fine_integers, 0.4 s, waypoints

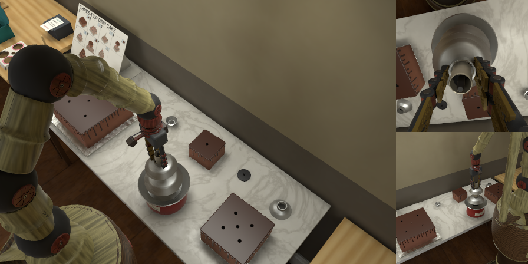R 442 130 297, 0 -4 -100, 0 100 -4, 43. Base. Camera 145 -493 1356, 36 48 -80, 78 -62 -2
44245,13044,29729,2,31396,-657,4332,0,0,0

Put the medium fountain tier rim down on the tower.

44200,12966,28832,3,31402,31,3401,7,-17,-1
